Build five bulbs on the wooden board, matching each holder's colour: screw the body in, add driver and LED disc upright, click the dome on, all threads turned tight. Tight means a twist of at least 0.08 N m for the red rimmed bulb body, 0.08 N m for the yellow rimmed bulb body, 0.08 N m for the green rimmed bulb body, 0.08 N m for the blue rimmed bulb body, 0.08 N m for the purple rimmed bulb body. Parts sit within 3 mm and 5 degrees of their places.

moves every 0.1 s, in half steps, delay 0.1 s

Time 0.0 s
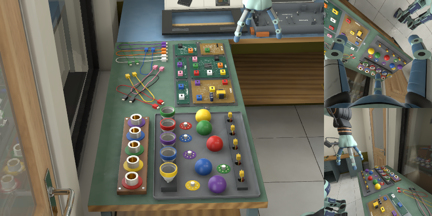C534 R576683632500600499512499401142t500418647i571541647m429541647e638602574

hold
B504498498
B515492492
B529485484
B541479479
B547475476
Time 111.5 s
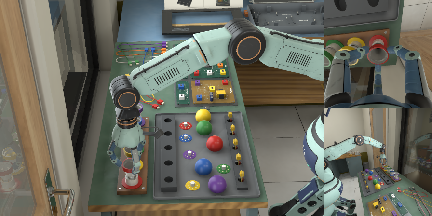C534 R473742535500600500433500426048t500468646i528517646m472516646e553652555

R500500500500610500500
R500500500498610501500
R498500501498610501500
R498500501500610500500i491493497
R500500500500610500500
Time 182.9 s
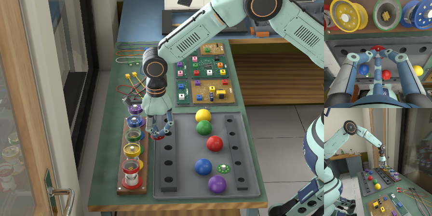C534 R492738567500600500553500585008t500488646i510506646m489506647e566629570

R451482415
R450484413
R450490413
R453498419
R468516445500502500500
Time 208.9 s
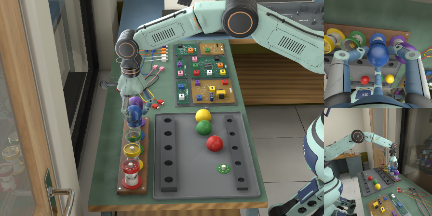C534 R473736594500600500541500591048t500468646i528516646m472516646e555646583

R500518500
R500518500
R500512500
hold
hold
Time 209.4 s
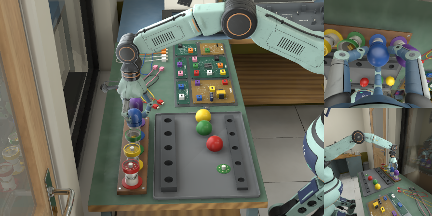C534 R473739594500600500541500591049t500468646i528516646m472516646e554647583

hold
Rt500508498i490495497m510494497
Rt500499500i499500500m501500500
Rt500498500i502501500m498501500
Rt500496500i503502500m497502500
Ri503502500m497502500
Ri502501500
Rt500498500i502501500m498501500
Rm498501500
hold
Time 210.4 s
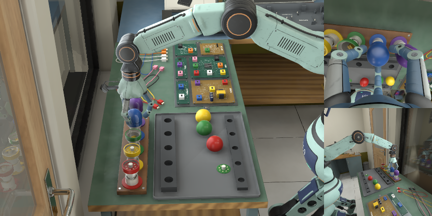C534 R473739594500600500541500591060t500462646i533519646m467519646e555647583

Rt500499500
R500496500
R500490500
R500486500
R500482500
R500486500
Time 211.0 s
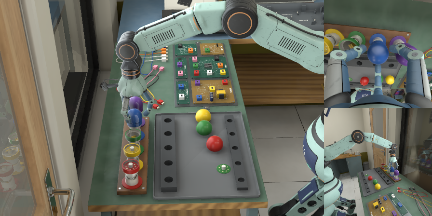C534 R473737594500600500541500591061t500461646i533519646m467519646e555646583

R500494500
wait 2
Rt500504500i496498500m504498500
hold
Rt500504500m504498500
Rt500504500i497498500m504497500
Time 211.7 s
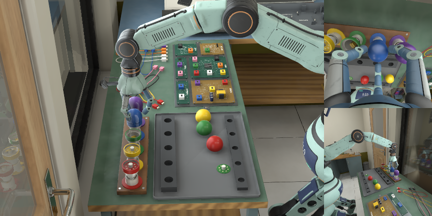C534 R473735594500600500541500591053t500465646i530517646m470518646e555645583

Rt500504500i497498500m504497500
Rt500504500i497498500m504498500
Rt500504500i497498500m504498500
Rt500504500i497498500m504498500
Rt500499500m500499500
Rt500503499i496498499m505497498
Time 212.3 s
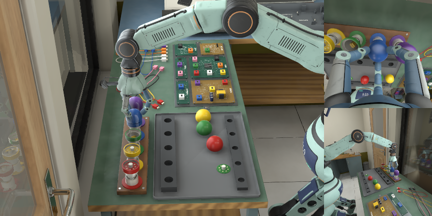C534 R473735594500600500541500591044t500470646i526515646m474515647e555645583

Rt500505498i494497498m507496497
Rt500506498
Ri494497498
Rt500505499
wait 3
R500502500
R500508500
R500516500
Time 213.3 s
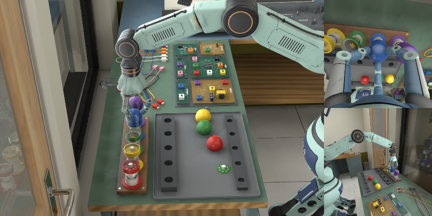C534 R473736594500600500541500591041t500471646i525514646m476514646e555645583

R500524500
R500532500
R500536500
hold
hold
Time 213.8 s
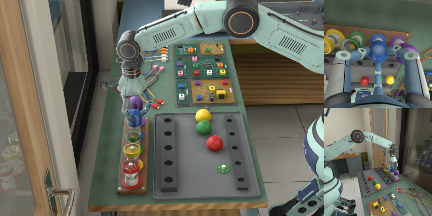C534 R473737594499600500541500591041t500472645i525515645m475515645e555646583

R498520501
R500510500
R500504500
R500498500
R498498501
hold
